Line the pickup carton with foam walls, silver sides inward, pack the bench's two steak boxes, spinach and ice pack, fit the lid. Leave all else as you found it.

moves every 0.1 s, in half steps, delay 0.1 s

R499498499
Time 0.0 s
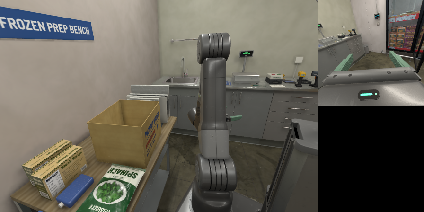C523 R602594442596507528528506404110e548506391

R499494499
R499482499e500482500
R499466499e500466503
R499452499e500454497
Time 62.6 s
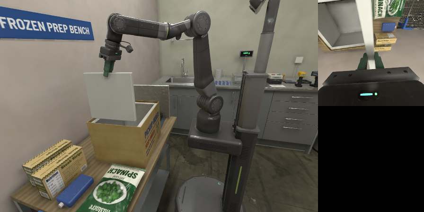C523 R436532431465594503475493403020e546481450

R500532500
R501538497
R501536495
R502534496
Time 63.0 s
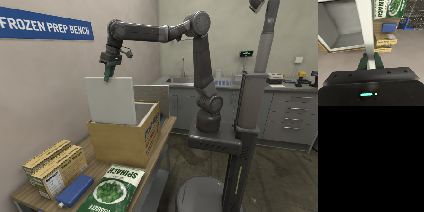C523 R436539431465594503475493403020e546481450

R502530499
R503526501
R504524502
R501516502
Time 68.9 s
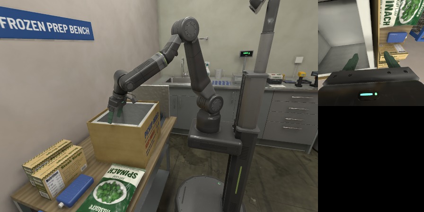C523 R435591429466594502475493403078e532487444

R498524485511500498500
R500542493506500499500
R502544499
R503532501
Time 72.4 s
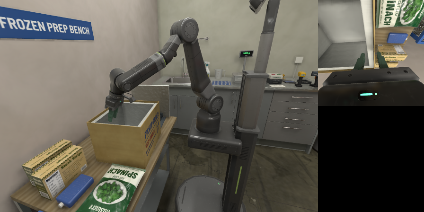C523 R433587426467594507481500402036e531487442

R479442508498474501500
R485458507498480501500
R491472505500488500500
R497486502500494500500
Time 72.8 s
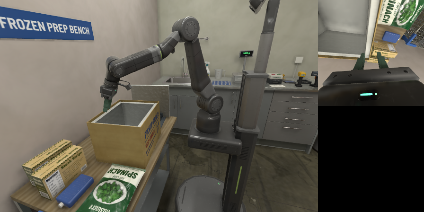C523 R428574428466594499501499400036e533486445

hold
hold
B500501500
B503507500
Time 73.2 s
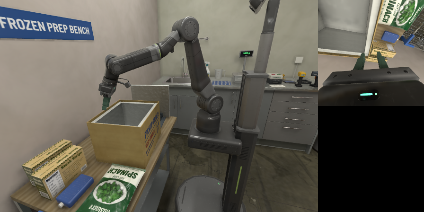C523 R427573428466594498503500400036e533486445

B509518500
B517531500
B522542500
B526549500
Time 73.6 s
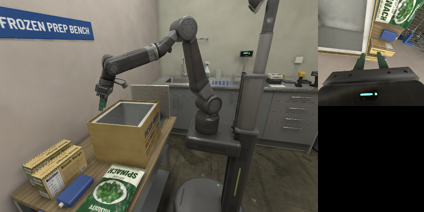C523 R420572421466594498503499400036e523486436

B527552500
B528553500
B526550500
B523543500
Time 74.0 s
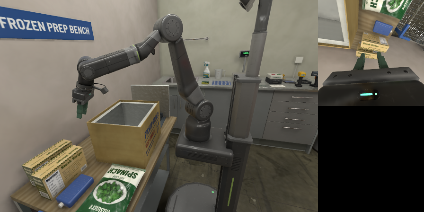C523 R403573405466594499503500400036e509486423

B517534500
B511522500
B505510500
hold
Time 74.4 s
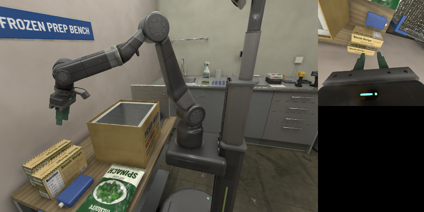C523 R391573393466594499503500400036e497486411

hold
hold
hold
hold
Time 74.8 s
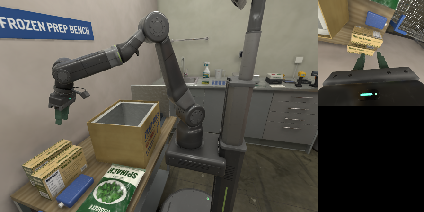C523 R391573393466594499503499400036e496486411

hold
hold
R499500505500492500540
R495502510500484500540
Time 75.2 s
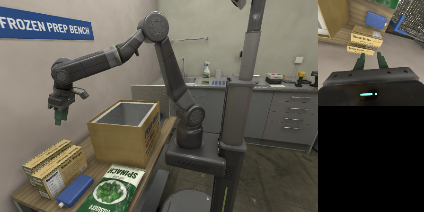C523 R391573393466594498504500400036e496486411

R490504518500474500540
R486506523500466500540
R484506524500464500538
R484506524500464500500
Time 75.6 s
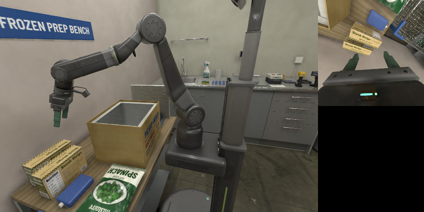C523 R387574396467594491524500403084e493487412

R486506523498462501500
R485506521499462503500
R486506523501462502500
R487506522500462500500
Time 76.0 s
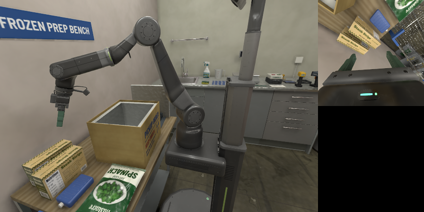C523 R383576402471594482554500416093e488489416

R487506522500464500500
R486508520500464500500
R487508517500462500500
R489510516500462500500
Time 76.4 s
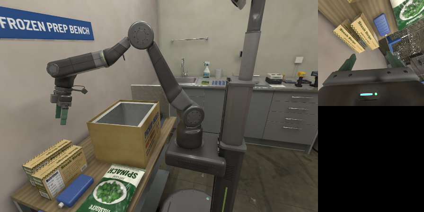C523 R380578406478594474575500434093e481493419

R491510515501462502500
R491512512501464502500
R492514510500464500500
R489520509500466500500
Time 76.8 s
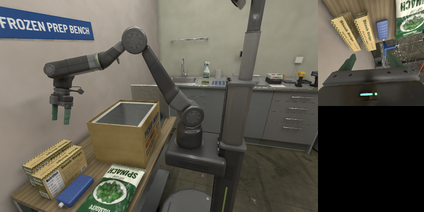C523 R377581408484594470589500454093e476495420

R478544506500476500500
R467570499
R468580489
R477570481
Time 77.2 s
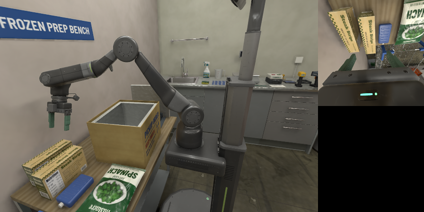C523 R371595408489594468594500467093e464505420

R487556480
R491544485
R494530490
R497518495
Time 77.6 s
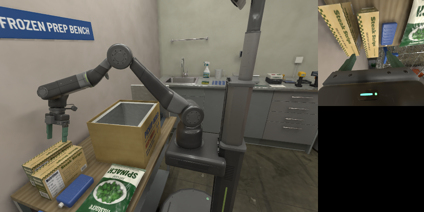C523 R368604404489594468594500467093e460509418

R501508497
hold
hold
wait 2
R502514499500500500497
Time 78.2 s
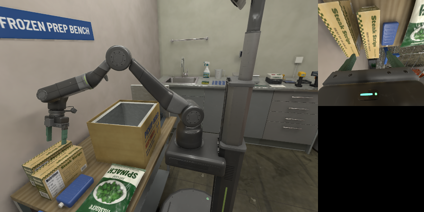C523 R367606404489594468594500467093e459511418

R500534493
R499558487498498501500
R498574482
R498576485
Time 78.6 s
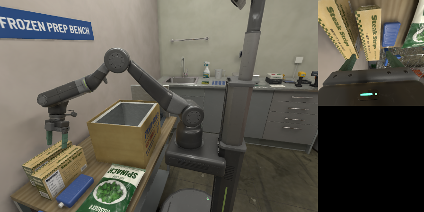C523 R367613402489594468594500467090e456514417

R500568488
R501554495
R502542499
R503532501
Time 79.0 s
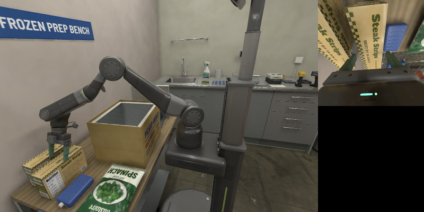C523 R366630399489594467595500467090e450522414

R503524501
R503512501
hold
hold
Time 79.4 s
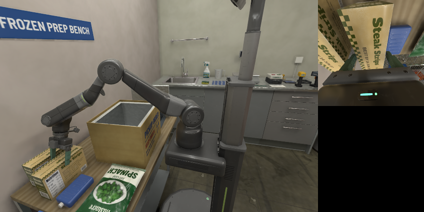C523 R366634399489594467595500467090e449524414

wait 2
R502498503500500500480
hold
R503498501
hold
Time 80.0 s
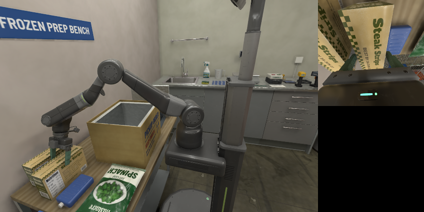C523 R366634399489594467595500467090e449524414

R503498501
hold
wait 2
R503478501
R507456500
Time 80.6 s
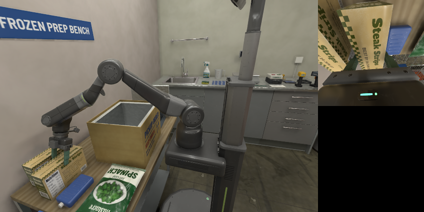C523 R366634399489594467595500467073e449524414

R520424495
R534402491
R544390487
R548392487
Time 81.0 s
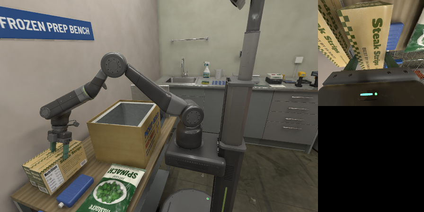C523 R370622398489594468594500467073e455515414

R549394484
R549394484
R550394486
R550394486
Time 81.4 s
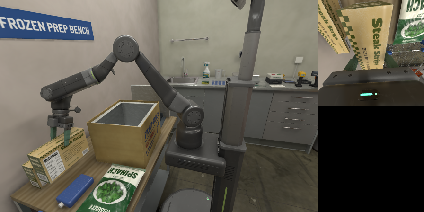C523 R381597394489594468594500467073e474498414

R549394484
R549394484
R550394486
R553396491
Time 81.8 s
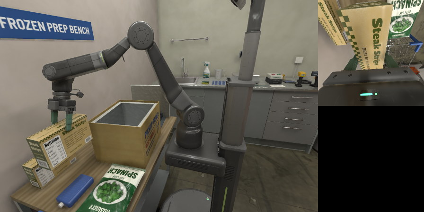C523 R392576391489594468594500467073e488489415

R559408513
R565424538
R568452566500498500500
R565478584500496500500
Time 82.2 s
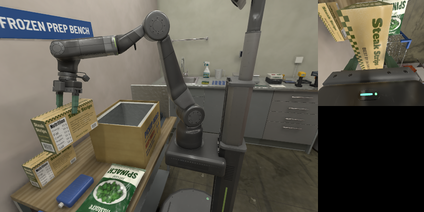C523 R404558395489594468595500468073e504482420

R564494594
R565498594498498501500
R566498596500498500500
R564498597500496500500
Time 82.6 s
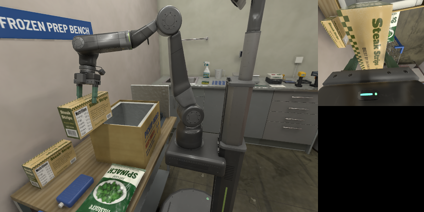C523 R416558412489594467595500469073e513479425

R563496595
R563496595500498500500
R564498594500498500500
R564498594500498500500
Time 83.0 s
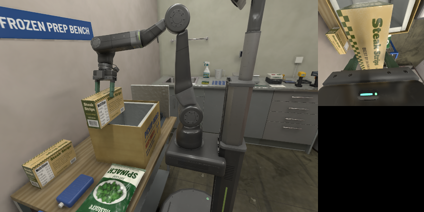C523 R431558435491594467596500472073e524477429

R563498595500498500500
R562498594501496502500
R559498588
R553498580500498500500
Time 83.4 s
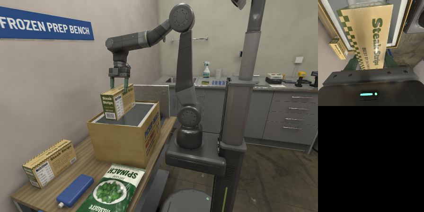C523 R445559455491594466597501474073e528477431

R539498560
R525498541
R513496520
hold
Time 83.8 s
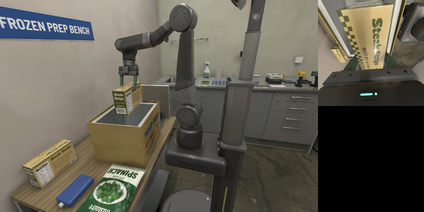C523 R452559466491594466597500475073e528477432

hold
R502496499
R503498501
R506516499
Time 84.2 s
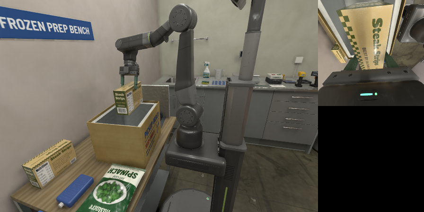C523 R452559466491594466597500475073e528477432

R511538495
R517568494
R522588494
R525598494
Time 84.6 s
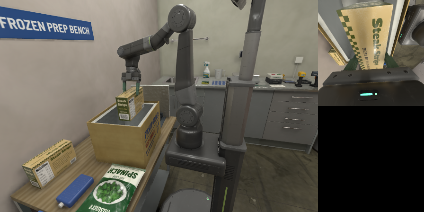C523 R455574466491594467597501475073e526477433

R525598494
R525598494
R524598493499498498500
R524596493
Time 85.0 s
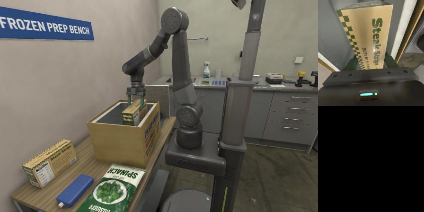C523 R459594465491594467597501475073e520478437

R520594495
R514588496
R506582499
R504564500
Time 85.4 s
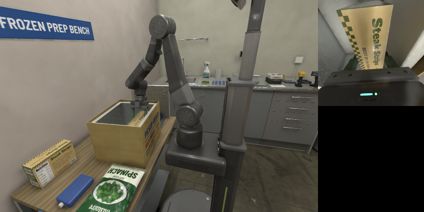C523 R462615464491594466597500476073e506482445

R502546499
R503530498
R503522498
R503508501
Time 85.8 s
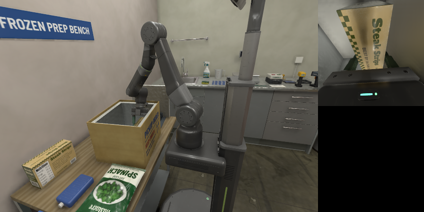C523 R463627463491594466597500475073e495488451

R503498501
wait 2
R502500499500500500510
R502500499500500500506
hold
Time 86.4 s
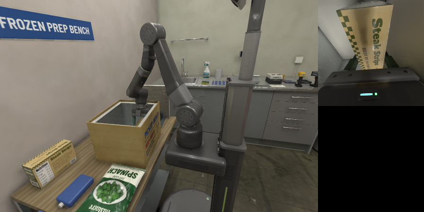C523 R463627464492594466597500475077e494488452

hold
hold
hold
hold
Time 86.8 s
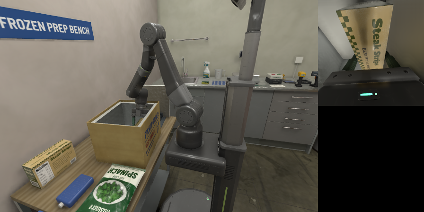C523 R463627464492594466597500475079e494488452

hold
hold
hold
R500500496
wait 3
R502480499500500500514
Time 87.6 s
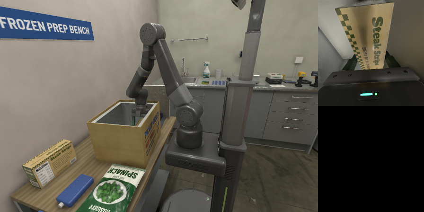C523 R462627463492594466597500475079e494488452

R500458500
R497432499
R490412499
R486400499
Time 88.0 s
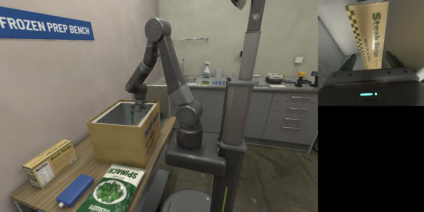C523 R461614463492594466597500475093e505483445

R482396502
R479394501
R475396497500500500500
R457408487
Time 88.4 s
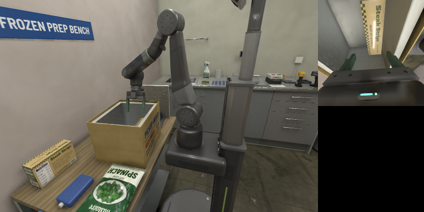C523 R457591464491594467597500475093e519478437

R434424477
R416454467500502500500
R405480460
R400496455498504501500
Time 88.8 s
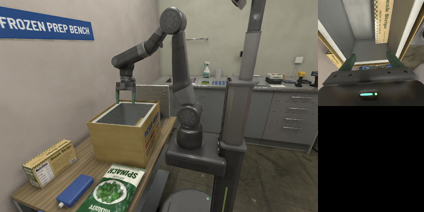C523 R443581458491594467597500474093e518478435

R399500454
R401500453
R402500454500502500500
R402500454500504500500
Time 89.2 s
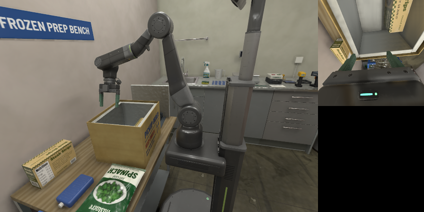C523 R418580447491594467596499473093e501483435

R402500454
R402500454499504503500
R403500456
R405498455
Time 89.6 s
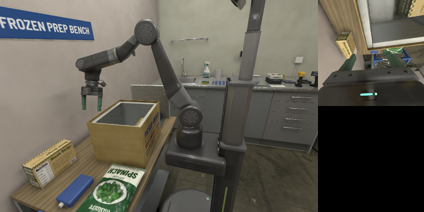C523 R397581438490594467595500470093e485490433

R404498453500504500500
R402500454
R403504456499504503500
R407518459
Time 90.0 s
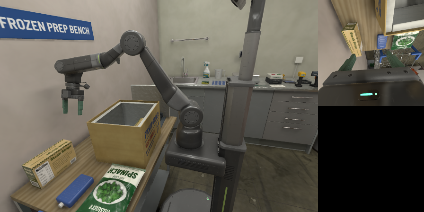C523 R375581428490594468595499468093e469500429

R411532461
R419550467
R429564473
R444568478
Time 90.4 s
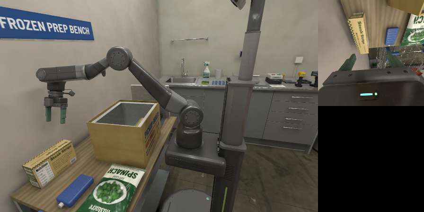C523 R359589421489594468595500468093e457512426

R457562484
R468552489
R474540492
R482528494500502500500
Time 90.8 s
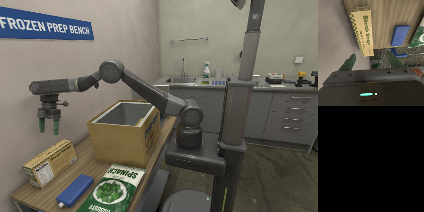C523 R348603417489594468595500468093e445527424

R491516496
R496506498
hold
hold
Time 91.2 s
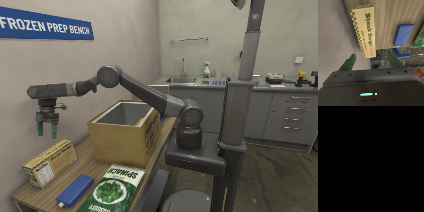C523 R347606416489594468594499467093e444530424

hold
hold
R504498502
R505496504
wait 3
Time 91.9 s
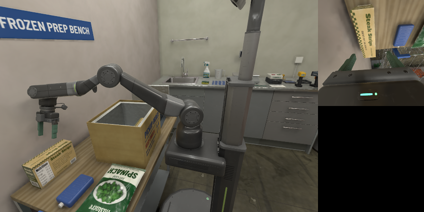C523 R347606417489594468594500467093e444530424

R500516500500500500497
R495536499
R488560496
R484574496
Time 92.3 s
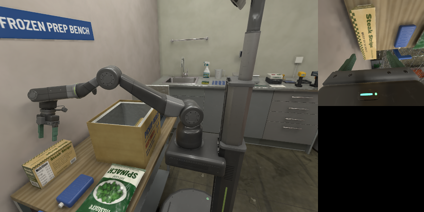C523 R345613416489594468594499467090e441535423

R485576495
R491570496499500503500
R495556499
R501544502
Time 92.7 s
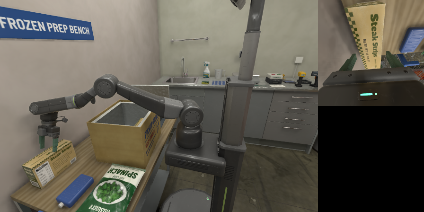C523 R342629415489594468594500467090e437544423

R502532503
R503524501
R503512501
hold
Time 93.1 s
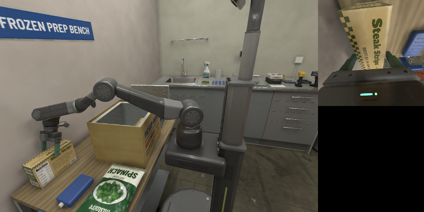C523 R342635415488594468594500467090e436546423

hold
hold
R503498501500500500480
hold
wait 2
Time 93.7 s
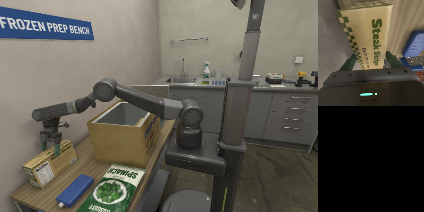C523 R342635415488594468594500467073e436546423

hold
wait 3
R505478501
R509456499
R522424494
